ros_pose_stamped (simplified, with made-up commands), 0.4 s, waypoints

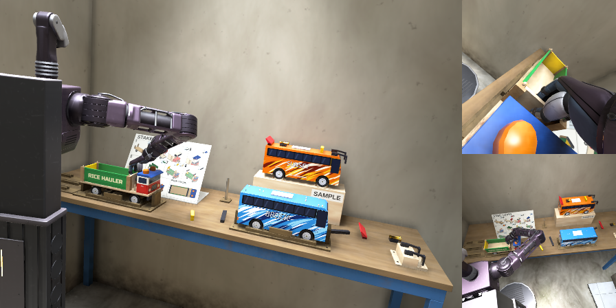R 437 -175 894, 3 3 -100, 20 98 4, 2, tips 13 32 105, 20 47 105, 6 46 106, -8 36 48, -18 35 43. Base. Camera -1009 -663 1358, 98 5 -20, 7 -99 11
pose: {position: {x: 0.4367, y: -0.1755, z: 0.8938}, orientation: {x: 0.099, y: 0.995, z: 0.018, w: 0.011}}
gripper: {position: 0.0020}
thumb: {thumb_x: 0.0131, thumb_y: 0.0320, thumb_z: 0.1051}
index: {index_x: 0.0205, index_y: 0.0468, index_z: 0.1054}
middle: {middle_x: 0.0055, middle_y: 0.0465, middle_z: 0.1057}
ring: {ring_x: -0.0082, ring_y: 0.0358, ring_z: 0.0476}
little: {little_x: -0.0184, little_y: 0.0347, little_z: 0.0431}
base: {forward: 0.0000, left: 0.0000, turn_left: 0.000}

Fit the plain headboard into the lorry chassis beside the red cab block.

pose: {position: {x: 0.4366, y: -0.1757, z: 0.8914}, orientation: {x: 0.100, y: 0.995, z: 0.018, w: 0.011}}
gripper: {position: 0.0087}
thumb: {thumb_x: 0.0129, thumb_y: 0.0274, thumb_z: 0.1054}
index: {index_x: 0.0203, index_y: 0.0510, index_z: 0.1054}
middle: {middle_x: 0.0058, middle_y: 0.0507, middle_z: 0.1059}
ring: {ring_x: -0.0083, ring_y: 0.0351, ring_z: 0.0482}
little: {little_x: -0.0182, little_y: 0.0347, little_z: 0.0430}
